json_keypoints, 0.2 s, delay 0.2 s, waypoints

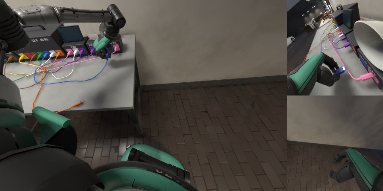R 394 -385 360, 1 1 -100, 96 -27 0, 24, tips 15 27 124, 24 66 125, 6 66 125, -10 40 66, -21 39 59. L 541 432 54, 8 12 -99, 50 -86 -6, 9, tips 14 -32 124, 23 -59 125, 6 -53 124, -10 -43 56, -22 -42 51. Base. Head 21 46. Camera 164 29 383, 48 25 -84, 35 -93 -8
{"right": {"points": [393.2, -386.8, 479.5, 372.8, -379.5, 359.5, 414.9, -391.2, 359.6], "thumb": [15.2, 27.2, 124.3], "index": [23.7, 65.5, 124.9], "middle": [6.3, 66.3, 125.1], "ring": [-9.8, 40.2, 66.0], "little": [-21.3, 39.1, 59.4]}, "left": {"points": [531.1, 417.4, 173.2, 548.0, 419.1, 53.5, 533.5, 444.3, 55.4], "thumb": [14.4, -32.0, 124.1], "index": [22.9, -58.9, 125.2], "middle": [5.5, -53.3, 124.2], "ring": [-9.8, -42.7, 55.8], "little": [-22.0, -41.7, 50.6]}, "base": [0.0, 0.0, 0.000], "head": [0.371, 0.801]}

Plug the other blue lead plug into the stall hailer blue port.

{"right": {"points": [393.7, -387.3, 479.5, 373.2, -379.7, 359.5, 415.4, -391.6, 359.5], "thumb": [14.8, 27.3, 124.4], "index": [23.8, 65.9, 124.7], "middle": [6.3, 66.3, 125.0], "ring": [-9.8, 39.9, 65.6], "little": [-21.0, 39.1, 59.3]}, "left": {"points": [517.0, 412.1, 173.0, 530.9, 417.3, 53.5, 520.9, 434.6, 54.7], "thumb": [17.5, -57.7, 114.3], "index": [21.9, -47.1, 120.3], "middle": [5.3, -43.2, 119.1], "ring": [-9.9, -42.2, 56.4], "little": [-21.4, -41.0, 51.3]}, "base": [-0.2, -0.1, 0.000], "head": [0.369, 0.801]}
